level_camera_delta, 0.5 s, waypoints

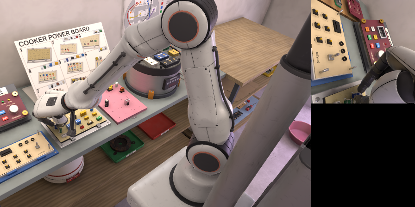R -287 743 702, -3 92 38, -99 -7 8, 0, tips 21 53 176, 23 80 177, 10 64 90, -15 60 80, -31 59 72. Base. Camera 780, 9 64 77, 99 -15 0

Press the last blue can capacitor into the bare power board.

R501510500500500500500t502514495i502486495m500499500r500501499l501500500 B500500500
